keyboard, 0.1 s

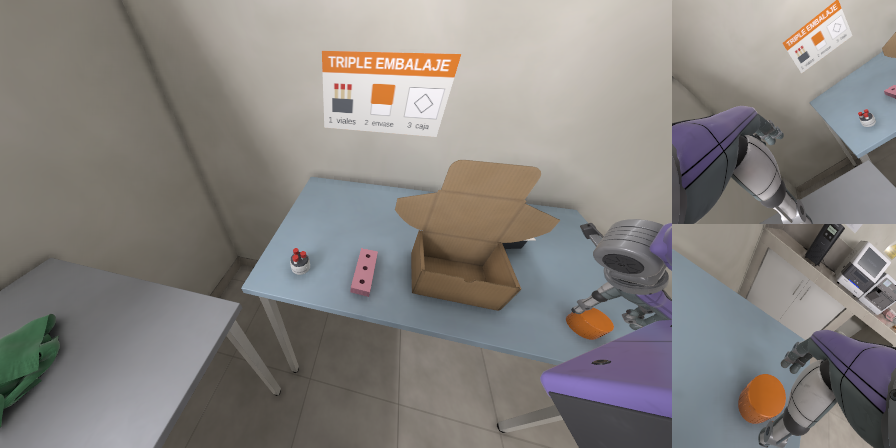R 570 458 221, 0 100 0, 96 0 -27, 81, tips 15 -1 125, 23 95 126, 6 95 125, -10 40 66. L -428 177 132, 5 97 25, -22 26 -94, 96, tips 15 12 123, 21 -106 124, 4 -106 125, -13 -107 122. Base. Camera 531, 0 67 74, 100 0 0

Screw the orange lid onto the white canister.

R> d2 f4 w2 x12 thumb 0 2 0 index 0 -4 0 middle 0 -1 0
